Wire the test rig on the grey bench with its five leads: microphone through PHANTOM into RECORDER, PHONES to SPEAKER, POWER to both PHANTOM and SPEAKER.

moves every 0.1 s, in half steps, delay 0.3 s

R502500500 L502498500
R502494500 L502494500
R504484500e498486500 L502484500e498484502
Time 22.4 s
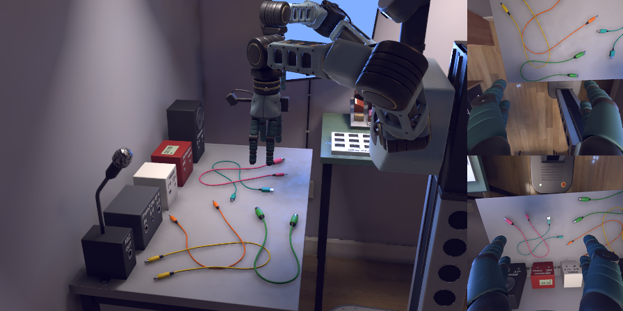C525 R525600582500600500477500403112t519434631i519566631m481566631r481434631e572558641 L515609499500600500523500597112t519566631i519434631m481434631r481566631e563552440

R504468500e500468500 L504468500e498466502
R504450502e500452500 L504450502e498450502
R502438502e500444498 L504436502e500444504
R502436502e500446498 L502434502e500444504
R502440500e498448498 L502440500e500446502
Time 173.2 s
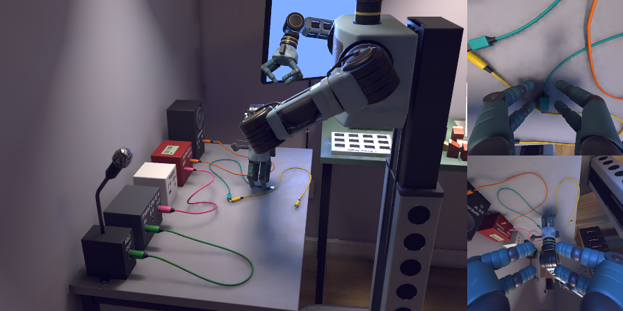C525 R533609633474579445590500457024t519480609i519520609m481520609r481480609e623577657 L515675584500600500527500596030t519523631i519477631m481477631r481523631e514603510

hold
L502500498t500496500i500504500m500505500r500495500
hold
Lt500496500i500504500m500505500
Lt500496500i500504500m500505500r500495500
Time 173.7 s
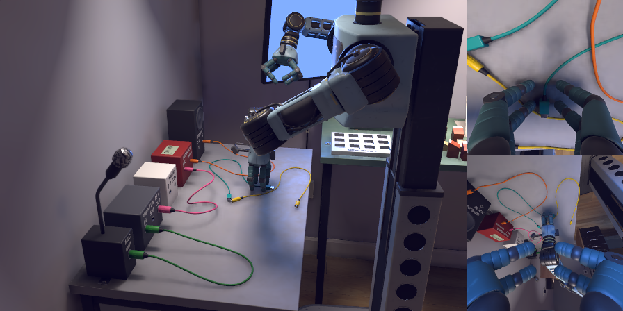C525 R533609633474579445590500457024t519480609i519520609m481520609r481480609e623577657 L515676584500600500527500596030t519523631i519477631m481477631r481523631e515603510

Lt500496500i500504500m500505500r500495500
Lt500496500i500504500m500505500
Lt500496500i500504500m500505500r500495500
Lt500496500i500504500m500501500r500501500
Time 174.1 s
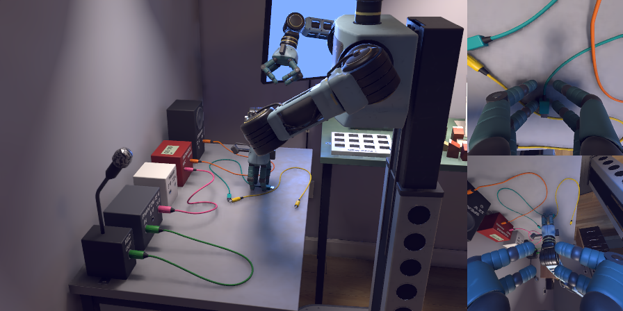C525 R533609633474579445590500457024t519480609i519520609m481520609r481480609e623577657 L515676584500600500527500596020t519518631i519482631m481483631r481517631e515603510

Lt500496501i500504501r500501500
L502502498t500496500i500504500m500500499
Lt500495500i500505500
Lt500494500i500505500r500499500
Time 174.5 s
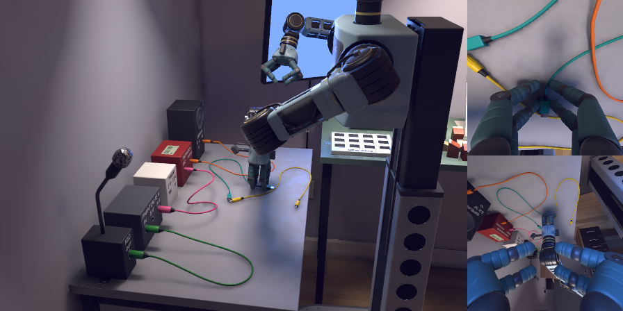C525 R533609633474579445590500457024t519480609i519520609m481520609r481480609e623577657 L515676584500600500527500596010t519513631i519486631m481485632r481516631e515603510

Lt500495500i500505500
Lt500495500i500505500
L500502496t500494500i500506500
Lt500493499i500507499
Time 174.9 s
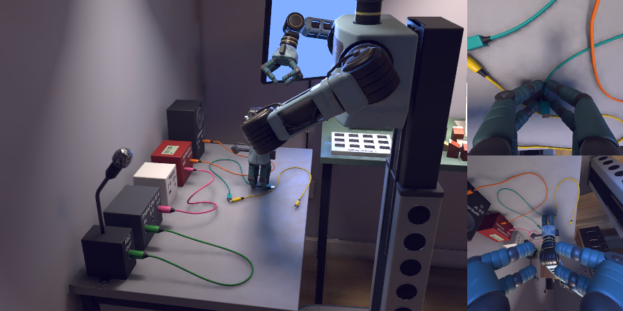C525 R533609633474579445590500457024t519480609i519520609m481520609r481480609e623577657 L516676584500600500527500596001t519508631i519491631m481484631r481516631e515603510

Li500508499
Lt500493497i500510496m500506499r500493498
Lt500487494i500518491m500515495r500484494
Lt500482490i500526485m500522490r500476489
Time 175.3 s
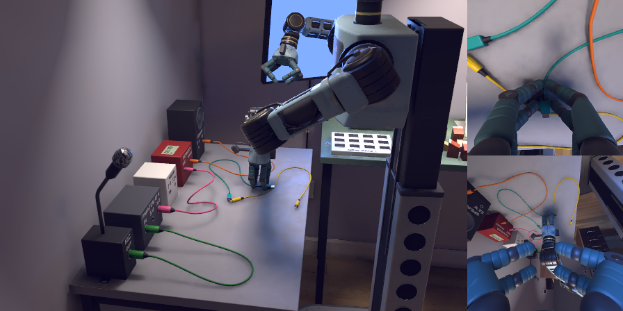C525 R533609633474579445590500457024t519480609i519520609m481520609r481480609e623577657 L516676584500600500527500596000t519506633i519491633m481484631r481516631e515603510

Lt500481489i500527484m500523489r500476488
hold
Lt500482490
Lr500477489
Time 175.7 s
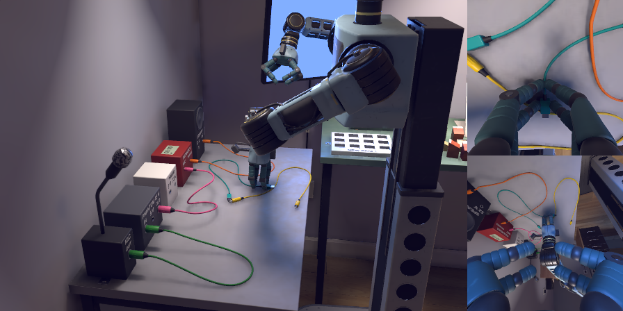C525 R533609633474579445590500457024t519480609i519520609m481520609r481480609e623577658 L515676584500600500527500596000t519505633i519492633m481486631r481514631e515603510

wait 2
L502494496t500480488i500530481m500526486r500473486
L502482496t500473482i500538471m500535478r500465477
L500458498i500539470m500536477r500464476e484480494
L496434498500502500500t500473482e479470494
L486414501500514500500r500463476e474460495
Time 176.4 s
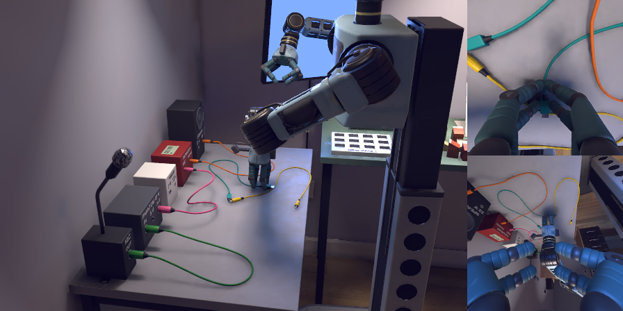C525 R533609633474579444590500457024t519480609i519520609m481520609r481480609e623577658 L515675584500600500527500596000t519504632i519492633m481487631r481513631e514603509

L478404504500532500500e474452499
L465406509500570500500e473444507
L457414512500604500500e475440512
L451432507500632500500e479444510
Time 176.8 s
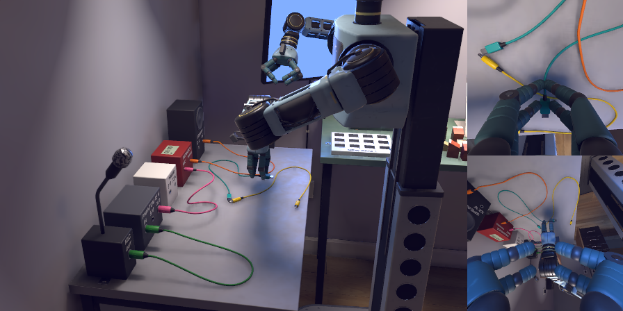C525 R533609633474579444590500457024t519480609i519520609m481520609r481480609e623577657 L513662584500600500534500594000t519504632i519492633m481487631r481513631e510597508

L450446499500644500500e482450502
L451462485502650500500e481460488
L454470473502652500500e480466476
L454476457502654500500e480470464
